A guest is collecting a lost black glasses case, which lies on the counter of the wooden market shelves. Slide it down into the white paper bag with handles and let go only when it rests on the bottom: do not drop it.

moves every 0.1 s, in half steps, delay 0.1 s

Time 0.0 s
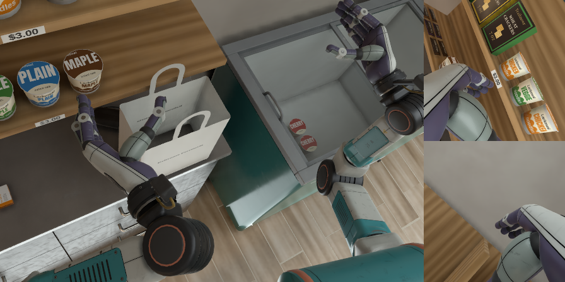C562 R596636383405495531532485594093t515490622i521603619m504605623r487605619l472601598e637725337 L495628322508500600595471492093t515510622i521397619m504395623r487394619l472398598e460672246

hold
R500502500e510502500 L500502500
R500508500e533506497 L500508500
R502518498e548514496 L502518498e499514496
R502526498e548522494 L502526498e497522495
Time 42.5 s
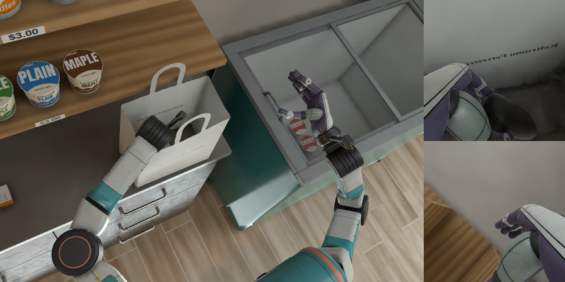C562 R596700383405495531532485594093t515490622i521603619m504605623r487605619l472601598e675777333 L522772375546588497565464433030t514488622i514417623m507467570r491471564l482469557e478734286

Lt500502500i500499500
Lt500506500i500494500m500500504r500500503l500500502
Lt501510500i501490499m500498509r499499505l500500508
Lt501506500i501493499r499499506l500499510
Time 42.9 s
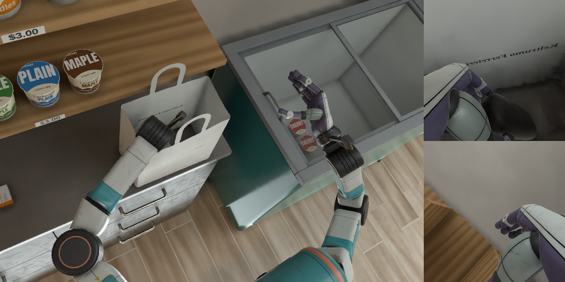C562 R596700383405495531532485594093t515490622i521603619m504605623r487605619l472601598e675777333 L522772375546589497565464433036t514492622i514414622m507468572r492471566l482469557e478734286

Lt500502500i500498500m500497509r500500503l500500505
Li500501500m499498508r500499503l501500505
Lm499498507r500499503l500499505
Lt500499500r499498504l500499506
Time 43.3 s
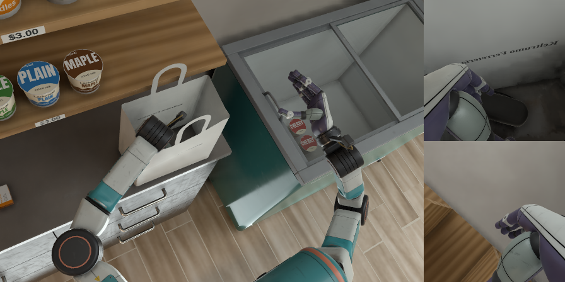C562 R596700383405495531532485594093t515490622i521603619m504605623r487605619l472601598e675776333 L522772375546589497565464433044t515496622i515410622m506464583r492470572l482469565e478734286

Lr500499503
Lm500500501r500500502
Lr500500502
hold
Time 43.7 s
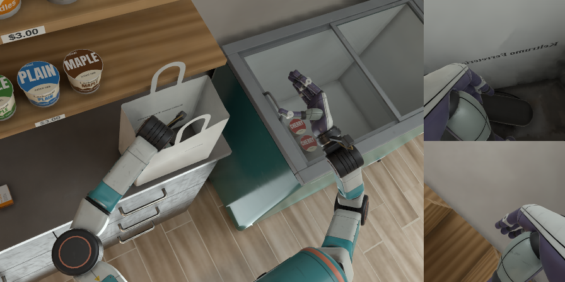C562 R596700383405495531532485594093t515490622i521603619m504605623r487605619l472601598e675776333 L522772375546589497565464433044t515496622i515410622m506464586r492469577l482468570e478734286

hold
hold
hold
hold
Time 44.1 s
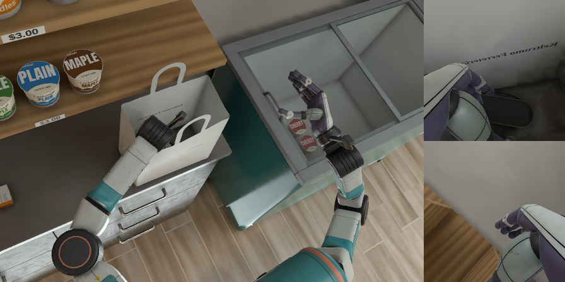C562 R596700383405495531532485594093t515490622i521603619m504605623r487605619l472601598e675776333 L522772375546589497565464433044t515496622i515410622m506464587r491468578l482468570e478734286

L501498498
L499482497e499482497
L498460496502500501500
L498438496503498502500
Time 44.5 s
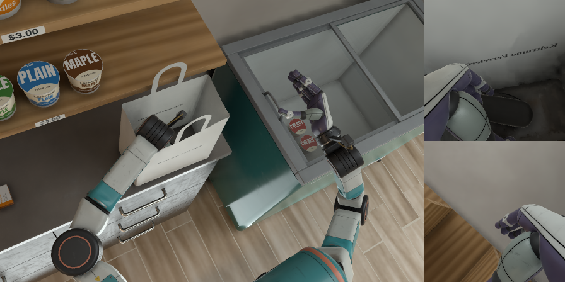C562 R596700383405495531532485594093t515490622i521603619m504605623r487605619l472601598e675777333 L522769374546589497565464433044t515496622i515410622m506464587r491468578l482468570e477733286

L499424497505498503500
L504410498506498501500
L507402497506498501500
L498400496504496505500
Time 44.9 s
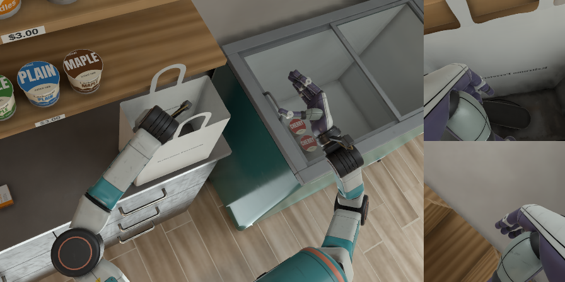C562 R596700383405495531532485594093t515490622i521603619m504605623r487605619l472601598e675777333 L522752374545589501566468433044t515496622i515410622m506464587r491468578l482468570e478725286

L487400495501494505500e521440501
L481400493500494504500e523436497
L475402495498494503500
L479402497498496503500
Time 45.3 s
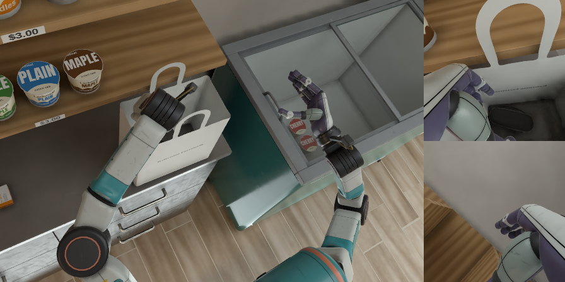C562 R596700383405495531532485594093t515490622i521603619m504605623r487605619l472601598e675777333 L518729373542591504570471435044t515496622i515410622m506464587r491468578l482468570e483713285

L482402494500498504500
L476406479504498505500
L464416458509498505500
L455430443510498506500
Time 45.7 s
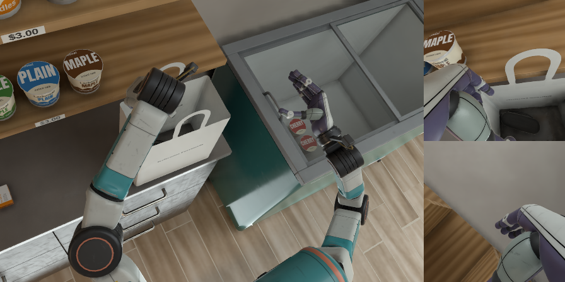C562 R596700383405495531532485594093t515490622i521603619m504605623r487605619l472601598e675777333 L513709370539592506573474436044t515496622i515410622m506464587r491468578l482468570e488702285

L453444435510500506500e458478438
L456460437511500504500e453490437
L458470438511500504500
L463480445509502505500
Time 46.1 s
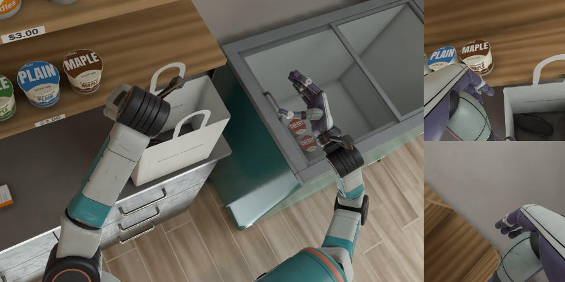C562 R596700383405495531532485594093t515490622i521603619m504605623r487605619l472601598e675777333 L503698356535593514574482435044t515496622i515410622m506464587r491468578l482468570e480697273

L471484455507502504500
L484492472503500502500
hold
L500500500
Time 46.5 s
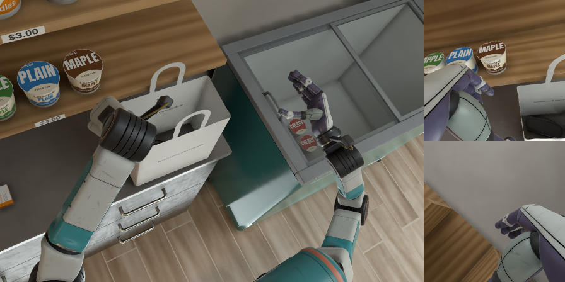C562 R596700383405495531532485594093t515490622i521603619m504605623r487605619l472601598e675777333 L497695348533593519574487434044t515496622i515410622m506464587r491468578l482468570e473699264

hold
hold
hold
hold
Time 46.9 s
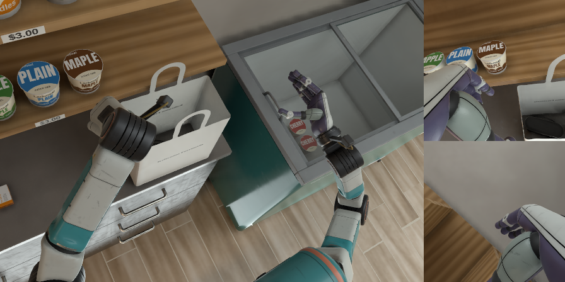C562 R596700383405495531532485594093t515490622i521603619m504605623r487605619l472601598e675777333 L497695348533593518574487434044t515496622i515410622m506464587r491468578l482468570e473699264

hold
hold
hold
hold
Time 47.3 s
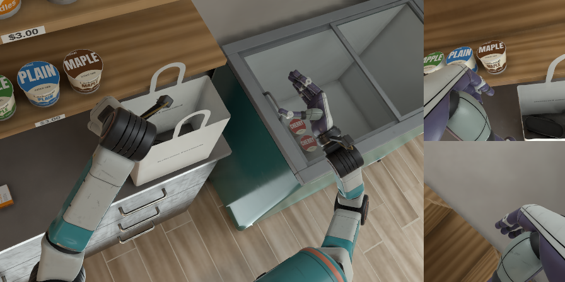C562 R596700383405495531532485594093t515490622i521603619m504605623r487605619l472601598e675776333 L497695348533593518574487434044t515496622i515410622m506464587r491468578l482468570e473699264

hold
hold
hold
hold
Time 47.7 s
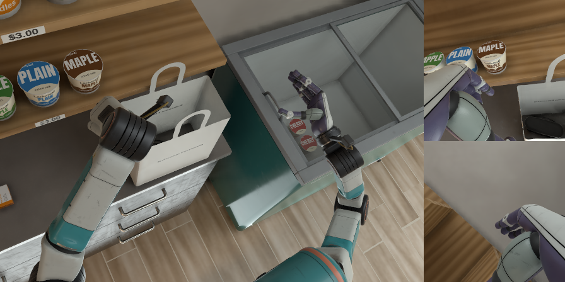C562 R596700383405495531532485594093t515490622i521603619m504605623r487605619l472601598e675777333 L497695348533593518574487434044t515496622i515410622m506464587r491468578l482468570e473699264

hold
hold
hold
hold
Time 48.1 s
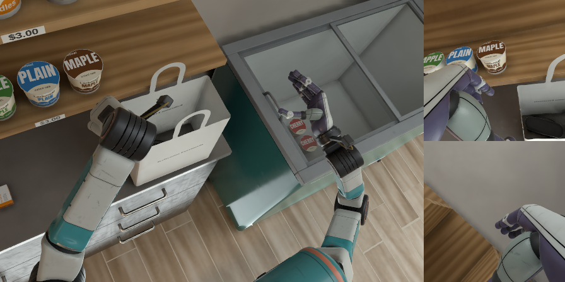C562 R596700383405495531532485594093t515490622i521603619m504605623r487605619l472601598e675777333 L497695348533593518574487434044t515496622i515410622m506464587r491468578l482468570e473699264

hold
hold
hold
hold
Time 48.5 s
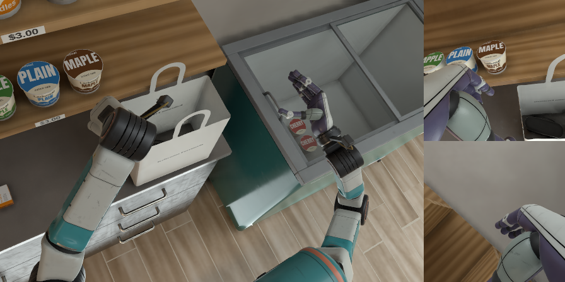C562 R596700383405495531532485594093t515490622i521603619m504605623r487605619l472601598e675777333 L497695348533593518574487434044t515496622i515410622m506464587r491468578l482468570e473699264

done
